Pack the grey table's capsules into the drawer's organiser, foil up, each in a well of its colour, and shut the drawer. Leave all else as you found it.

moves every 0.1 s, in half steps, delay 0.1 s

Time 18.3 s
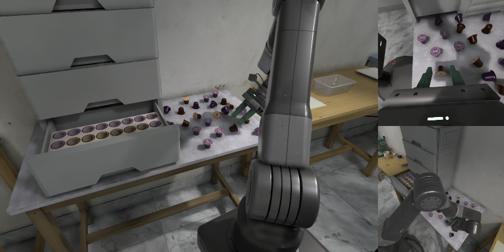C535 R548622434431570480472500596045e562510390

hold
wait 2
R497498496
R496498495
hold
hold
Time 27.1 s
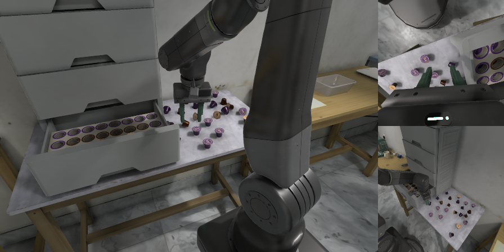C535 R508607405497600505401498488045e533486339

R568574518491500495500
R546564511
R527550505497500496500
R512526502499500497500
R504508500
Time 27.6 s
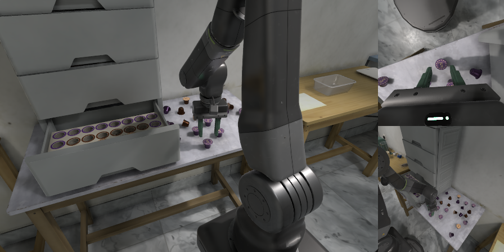C535 R519622408500600500401500488045e529490353

hold
hold
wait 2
R498500499
hold
R499500497
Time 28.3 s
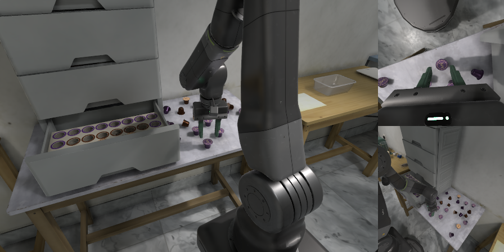C535 R518622408500600500401500489045e529490353

hold
hold
hold
R498514499
R497528501499500502500
R497530501
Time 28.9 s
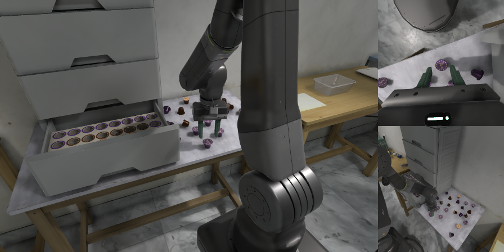C535 R518625408500600500401500489045e527491356

R500524500
R501518498
R501512498
hold
hold
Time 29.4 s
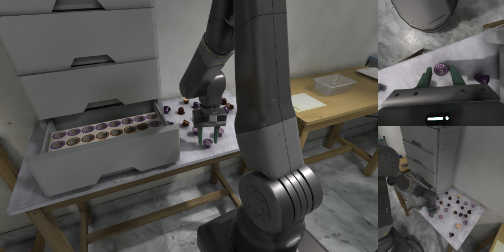C535 R518630408500600500401500489045e526493359

R500498500500500500489
hold
R500500500
hold
hold
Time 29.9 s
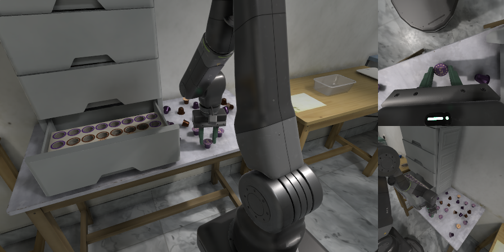C535 R518630408500600500401500489037e525493360

hold
hold
R501500498
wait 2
R496476498
R491450495
R478428490
R461416484501500498500
R442408478
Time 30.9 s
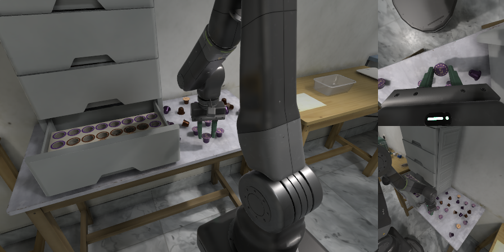C535 R514618407500600500401500489037e530488347

R426406474
R415412473500502500500
R406420468
R397436463500500500500
R390454459
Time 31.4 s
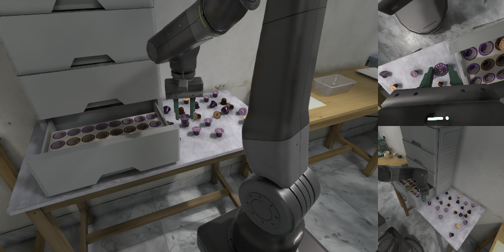C535 R495596400501600501401501490037e533485334

R385470457
R383484456
R381494455
R380502454
R380506454
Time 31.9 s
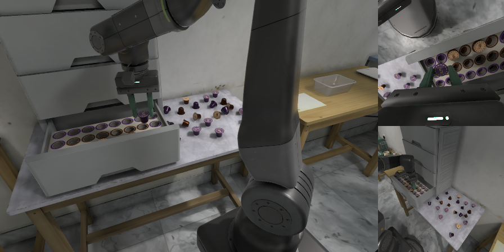C535 R464588388501600501401501489037e524487333

R381510455
R382514453
R384516454
R396520458
R412524464
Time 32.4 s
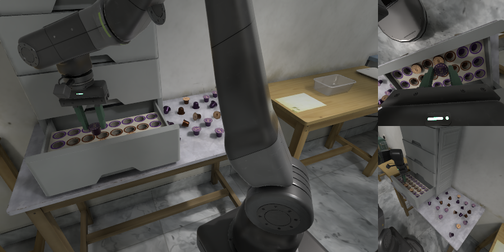C535 R429591374501600501401501489037e500495334

R441530475
R467534485
R486522492498500504500
hold
hold
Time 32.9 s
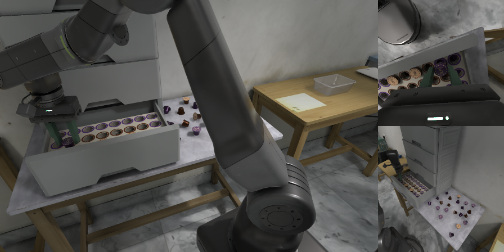C535 R417598369501600500401501489037e492499334

hold
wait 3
R504498500
hold
hold
hold
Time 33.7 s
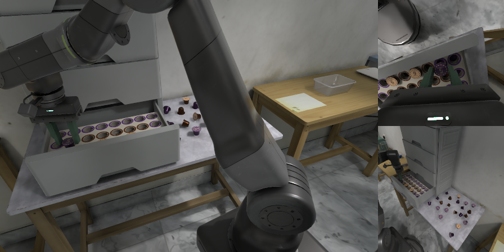C535 R417598369500600500401500489037e492499334

R503510499500498500500
R503522499
R502526501
R502522501
R503516499
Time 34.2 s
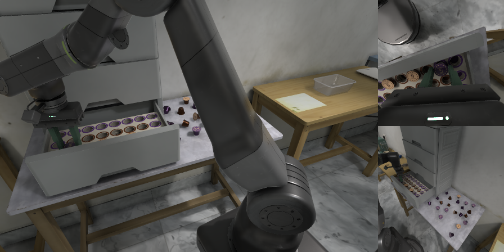C535 R417603369500600500401500488037e490500335

R501510498500500500508
R501504498
hold
hold
hold
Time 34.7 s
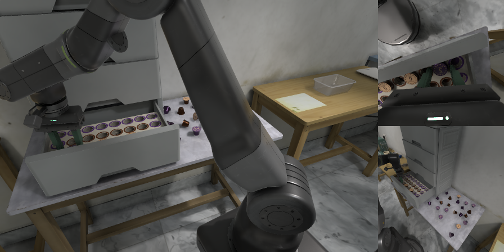C535 R417605369500600500401500488045e490500335

hold
R510478503
R519456510
R544450524
R569456537
R590470548501500503500
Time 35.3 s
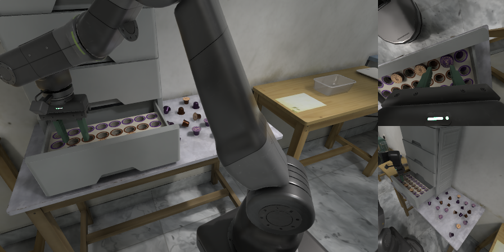C535 R423597373500600500401500488045e495497335

R602482555
R609488558499500502500
R608492560
R608494560499500502500
R608498560501502503500
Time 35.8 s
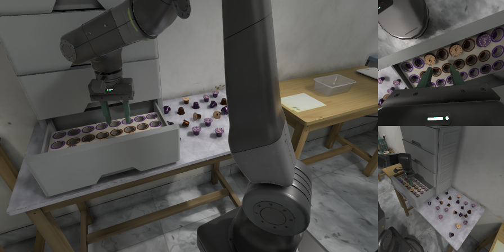C535 R451593389498600499401498489045e513490337

R610502561
R607506562500500500500
R605512563499500502500
R605520563501502503500
R603532562
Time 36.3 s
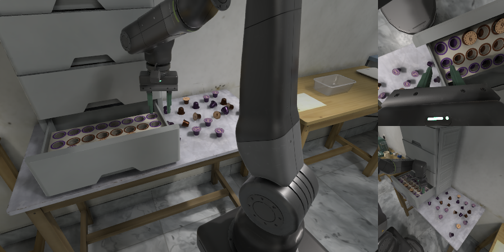C535 R480595405495600499401495489045e526487340

R596544563
R586560564502498496500
R575572563503498495500
R558574556504498493500
R541570547502498492500
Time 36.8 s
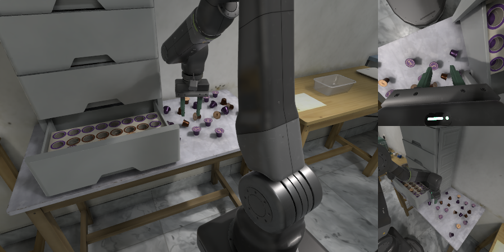C535 R505612424497600500401497489045e526492357

R524562531
R513548518
R505526507501500498500
hold
hold
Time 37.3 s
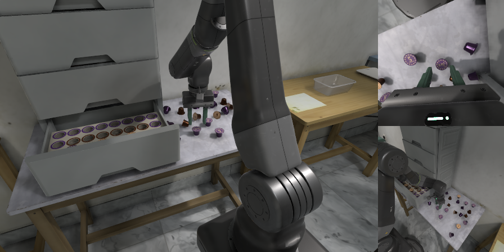C535 R509622429500600500401500488045e523496366

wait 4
R499500497
hold
hold
hold
R499512497
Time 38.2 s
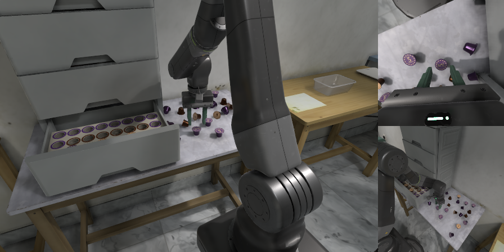C535 R508623429500600500401500488045e522497366

R499526497
R499530497
R501524498
R501516498
R501508498
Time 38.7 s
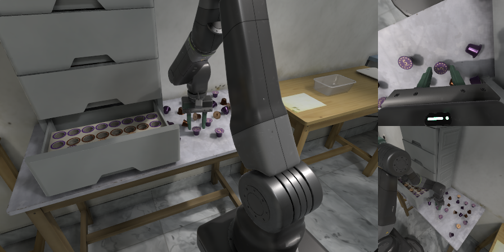C535 R508629428500600500401500488045e520499370

R501502498
R501500498
R501500498501500498490
hold
hold
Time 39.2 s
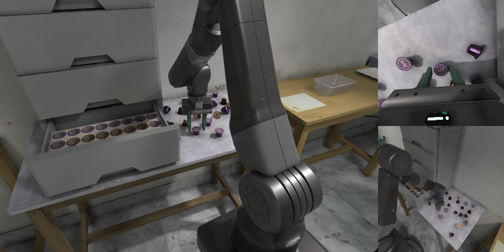C535 R508630428500600500401500488045e520499371

hold
hold
hold
R499476497
R497452494
R490430481
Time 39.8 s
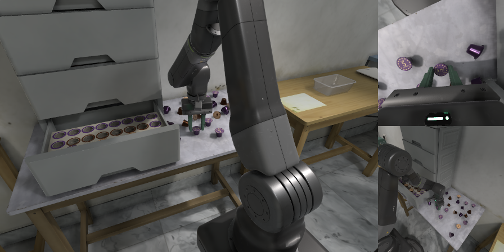C535 R508628428500600500401500488037e520499370

R480420469499500502500
R466414453
R455414440
R448418431
R443424429499502502500
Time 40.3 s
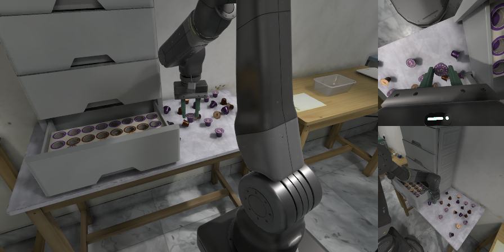C535 R501607418500600500401500488037e526490351

R436436425
R430450424
R429474428498500499500
R437498439
R456522459
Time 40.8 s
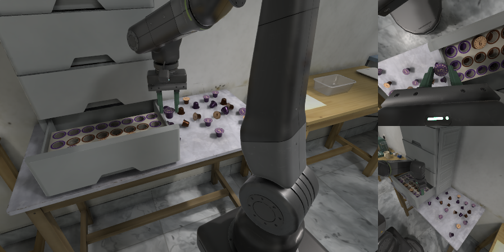C535 R483592399500600501401500489037e531486335

R478534477
R491524491
hold
hold
R502500501
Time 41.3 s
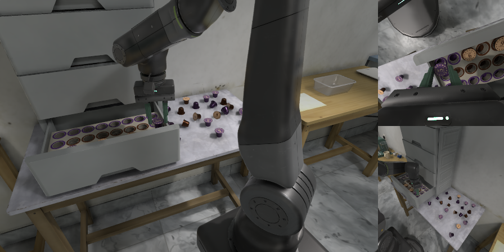C535 R477597393500600500401500489037e527486335

hold
hold
hold
R502500501
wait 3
R501512498
R500522496500498500500
R500520496
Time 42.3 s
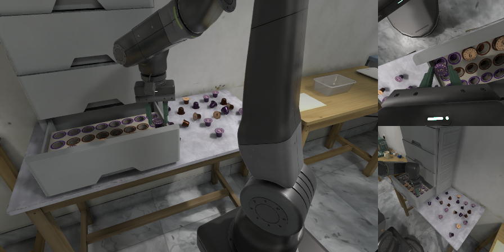C535 R477598393500600500401500489037e527486336

R501510498500500500508
R502506501
hold
hold
hold
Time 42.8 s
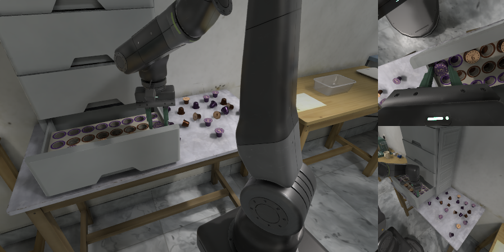C535 R477601393500600500401500489045e525487337

hold
hold
hold
R504474500
R513454505
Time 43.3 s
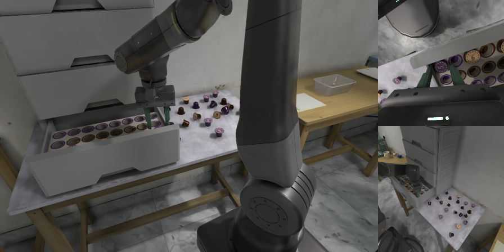C535 R477601393500600500401500489045e525487337

R542464523
R572490543
R592516556
R601534561
R605548563503500499500
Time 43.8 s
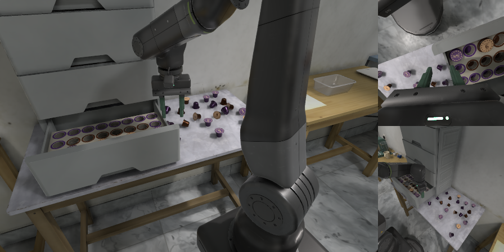C535 R491596401499600499401499489045e531486336

R606554561
R604556560
R600558558
R590554553
R576550545
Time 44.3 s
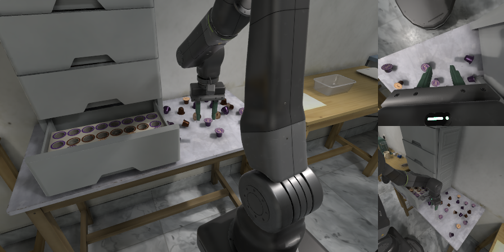C535 R519611417499600500401499489045e532489351

R552548530
R529544518
R512524507
R504506500
R501500498
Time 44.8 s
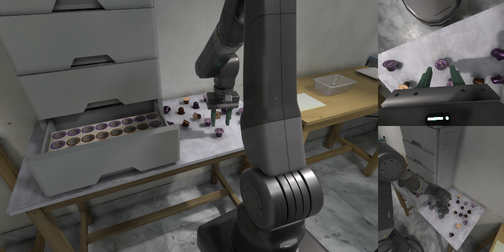C535 R531622425500600500401500489045e533493364

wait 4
R499498497
hold
hold
hold
R498514499
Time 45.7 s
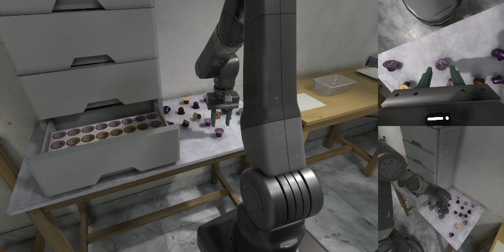C535 R531622425500600500401500489045e533493364

R498528499498500499500
R498532499
R498526499
R501518498
R501510498
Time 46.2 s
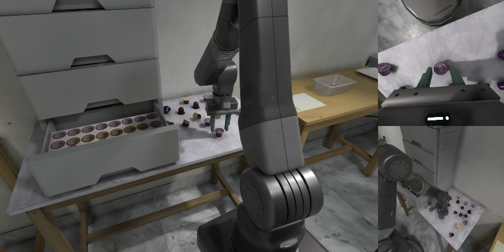C535 R531629425500600499401500489045e531496370

hold
hold
R501498498500500500490
hold
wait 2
R499500497
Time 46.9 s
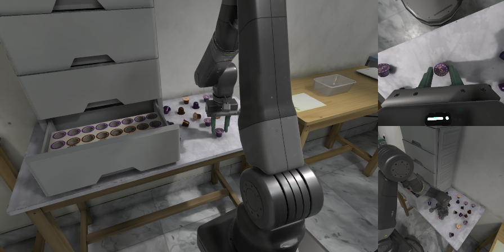C535 R531630425500600499401500489036e531497370

hold
hold
R500500500
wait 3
R497478496
R494454494
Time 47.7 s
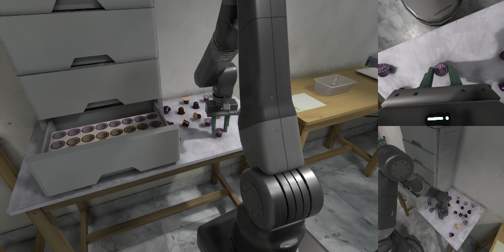C535 R531630425500600499401500489036e531497370

R480436487
R465428477
R444426465502500501500
R428428457
R419434452
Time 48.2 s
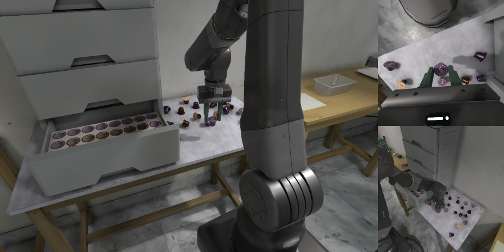C535 R518610418500600501401500489036e532489351

R415440450
R414444449
R412448448
R408456446
R405466445
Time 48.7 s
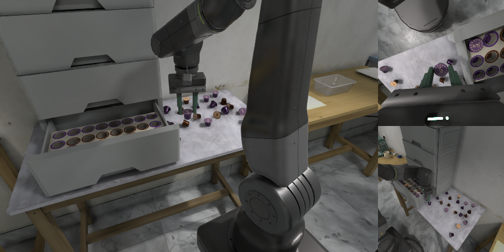C535 R497596406500600501401500489036e532486338

R403476444
R403488444
R412502448
R426512456
R452526472
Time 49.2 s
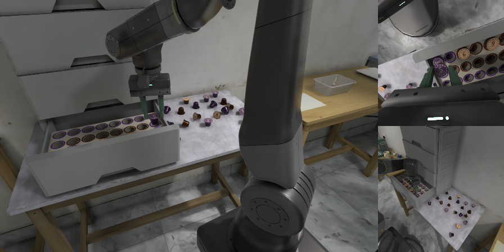C535 R472592391500600501401501489036e528486334

R474532486
R489522494
hold
hold
hold
hold
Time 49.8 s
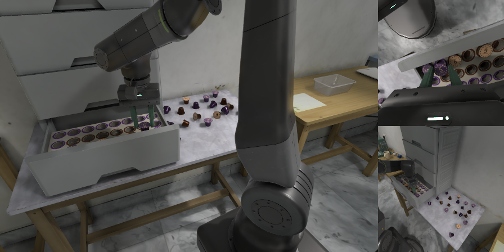C535 R467597388500600500401500489036e523487335

hold
R502500501
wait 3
R503514504
R503528504
R501526503
R500514500500500500509
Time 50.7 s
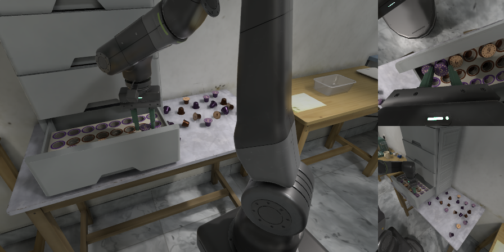C535 R467601389500600500401500489036e521488336

R502506501
hold
hold
hold
hold
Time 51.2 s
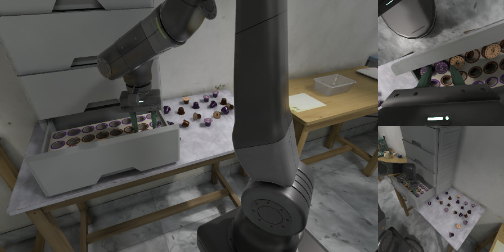C535 R467603389500600500401500489045e520488337

R506478501
R516458508
R540458523
R565472539
R585492552
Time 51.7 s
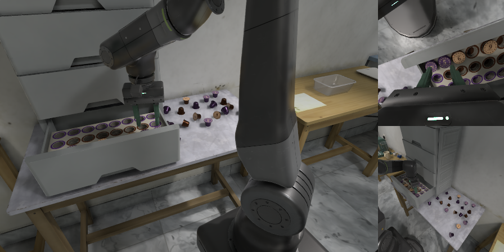C535 R473596393500600500401500489045e526486335

R598508559
R601516561
R601520561
R601524561
R602526564
